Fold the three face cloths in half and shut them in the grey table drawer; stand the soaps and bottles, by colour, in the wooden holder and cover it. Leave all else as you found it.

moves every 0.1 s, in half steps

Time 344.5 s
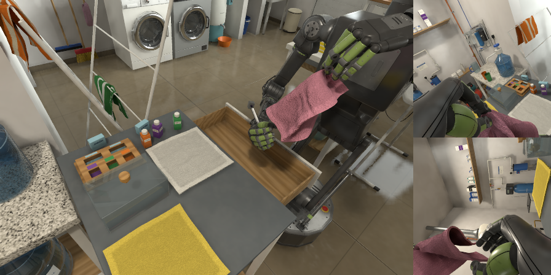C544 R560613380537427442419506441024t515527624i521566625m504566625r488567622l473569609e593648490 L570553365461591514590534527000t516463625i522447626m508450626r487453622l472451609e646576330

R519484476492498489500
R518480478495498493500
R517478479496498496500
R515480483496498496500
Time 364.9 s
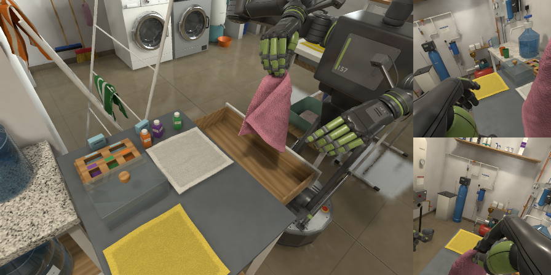C544 R552566384500584446427463442000t517539625i521551626m508551627r488547621l473549609e537560490 L579594354457588520576524560074t515491624i521387621m503416625r487416622l472413609e670606330

hold
hold
hold
hold
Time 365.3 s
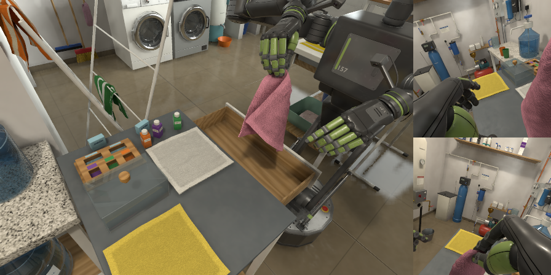C544 R552566384500584446427463442000t517539625i521551626m508551627r488547621l473549609e537560490 L579594354457588520576524560074t515491624i521387621m503416625r487416622l472413609e670606330

hold
hold
hold
hold
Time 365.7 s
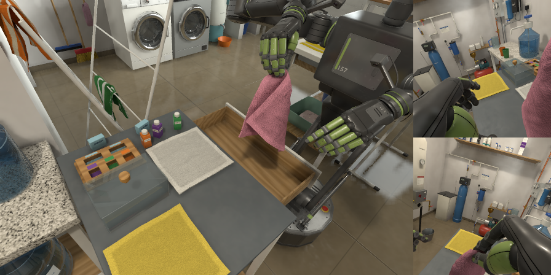C544 R552566384500584446427463442000t517539625i521551626m508551627r488547621l473549609e537560490 L579594354457588520576524560074t515491624i521387621m503416625r487416622l472413609e670606330

hold
hold
hold
hold
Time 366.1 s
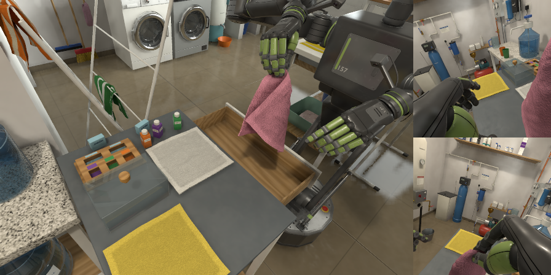C544 R552566384500584446427463442000t517539625i521551626m508551627r488547621l473549609e537560490 L579594354457588520576524560074t515491624i521387621m503416625r487416622l472413609e670606330

hold
hold
Lt500499500i500504502m501501500r500501500l500501500
R500498500500504500500 L502500501501498503500t500488500i500525504m501512500r500512500l500512500
R497496496498510499500 L504502502502494505500
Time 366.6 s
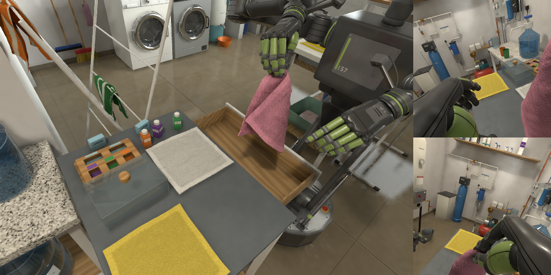C544 R552566384500584446427463443000t517539625i521551626m508551627r488547621l473549609e537560489 L579594354457588519576524560073t515490624i521389622m504417625r487416622l472414609e670606330

R495496493498516499500 L504506502505490507500t500489500i500518502m500511500r500512499l500511500
R495498493498522499500 L504508502507490508500t500493500i500513500l500504500
R495498493499524497500 L503508504507490508500t500499500i500514500m500503500r500503500l500503500
R493498492499522497500 L503508504507488508500t500499500i500513500
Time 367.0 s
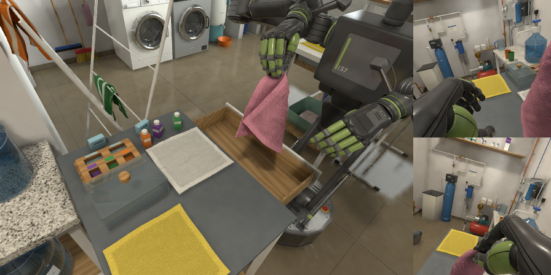C544 R550566382493583445418464455000t517539625i521551626m508551627r488547621l473549609e537558484 L579595355450584520570525567039t515477624i521418625m504429625r487430621l472427610e672610331

R493498492499522497500 L503508504507488508500t500498500i500512500
R493498492499524497500 L503508504506488510500t500496499i499500500m500501500
R493496492498524499500 L503508504506488510500t501484496i499505499m500505499
R493498492498522499500 L503510504507488508500t500498500i500502500m499500500
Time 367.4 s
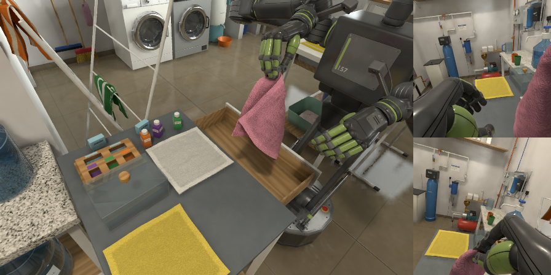C544 R548566380485583446411465470000t517539625i521551626m509551627r488547621l473549609e538556476 L579597355443580520561526575029t515473623i521426625m504432625r487430622l472428609e674614334

R493498492499522497500 L503508504507488508500t501490498i500509499m500502500
R495498493499524497500e510482467 L503508504507488508500t499508502i500502501m500497501
R495496493500524500500e511482465 L503508504507488508500
R493496492500522500500e511488465 L503508504506488510500
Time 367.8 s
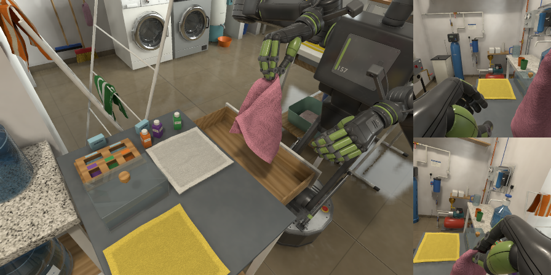C544 R546566378477583449407466486000t517539625i521551626m509552627r488547621l473549609e540553469 L579599355436575518553525581026t515472624i521431625m504431625r487430622l472428609e675619337

R493496492499522497500 L503508504506490510500
R493500492499522497500 L502510505507490508500
R493500492499522497500e514480471 L500508504507488508500
R493498492499524497500e517470475 L500508504507488508500
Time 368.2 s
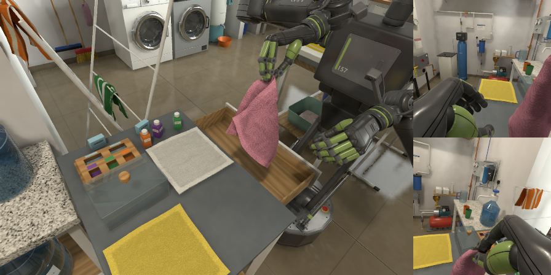C544 R544566376472583452405468500000t517539625i521551626m509552627r488547621l473549609e543550462 L579601355431570517545524586030t515475624i521431626m504430625r487430622l472428609e676623340

R492496494498524499500e519468476 L503508504506488510500
R493498492498522499500e521468477 L504508504506488510500
R493496492497522496500e521470477 L502508505507488508500
R493496492499522497500e524468474 L500508504507488508500
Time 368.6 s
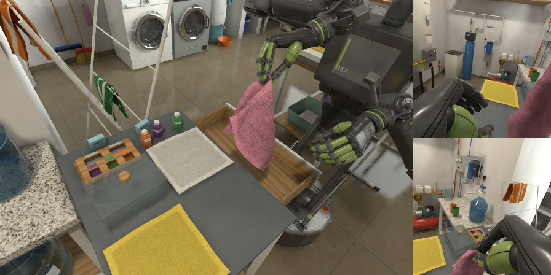C544 R542566374465583457406469516000t517539625i521551626m509552627r488547621l473549609e547543457 L579603356425564514535522591030t515475624i521431626m504430625r487430622l472428609e676628344

R490498493499524497500e526468475 L500510504507488508500
R490498493499524497500e527472473 L502510505507488508500
R493498492499522497500e527474473 L502508505507488508500
R493498492499522497500e529476472 L503506504506490510500
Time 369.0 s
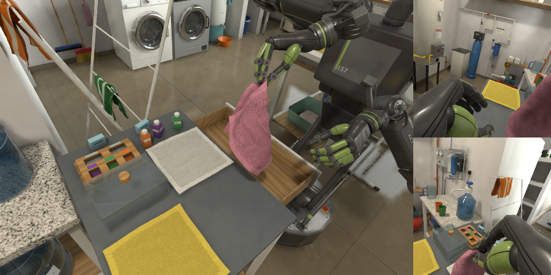C544 R539566372460584463410472535000t517539625i521551626m509552627r488547621l473549609e553537451 L579605356419558510524518595030t515475624i521431626m504430625r487430622l472428609e676632349

R493498492499522497500e530478470 L502510505506490510500
R493496492498522499500e532480471 L502510505505488507500
R492496494498524499500e533482470 L500508504507488508500
R490498493499524497500e533486470 L500508504507488508500
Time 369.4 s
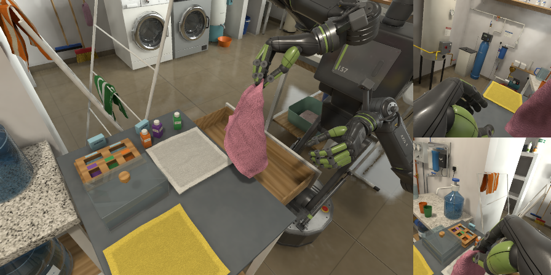C544 R537566370455584470417474550000t517539625i521551626m509552627r488547621l473549609e560532445 L579608356415552506515514598030t515475624i521431626m504430625r487430622l472428609e677636354

R490496493499522497500e533490470 L502508505507488508500
R491498491497522496500e528502467 L501508507506488510500
R493496492496522498500e521518463 L501510507506488510500
R492496494498522499500e515528461 L500508504507488508500
